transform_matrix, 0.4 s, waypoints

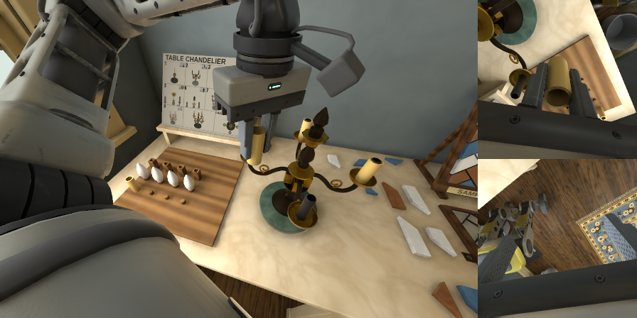R 250 -390 441, 0 0 -100, 0 -100 0, 110. L 289 150 340, 0 2 -100, -91 42 1, 25. Base. Head 36 44. Camera 106 49 510, 58 43 -69, 59 -80 0
right matrix: 1.000 -0.002 0.001 0.250 -0.002 -1.000 -0.001 -0.390 0.001 0.001 -1.000 0.441; gripper: 0.110
left matrix: -0.424 -0.906 0.001 0.289 -0.906 0.424 0.015 0.150 -0.014 0.006 -1.000 0.340; gripper: 0.025
base: 0.000 0.000 0.000
head: 0.636 0.762

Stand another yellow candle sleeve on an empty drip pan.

right matrix: 1.000 -0.002 0.001 0.250 -0.002 -1.000 0.000 -0.390 0.001 0.000 -1.000 0.441
left matrix: -0.423 -0.906 -0.001 0.302 -0.906 0.423 0.004 0.059 -0.003 0.003 -1.000 0.345; gripper: 0.020
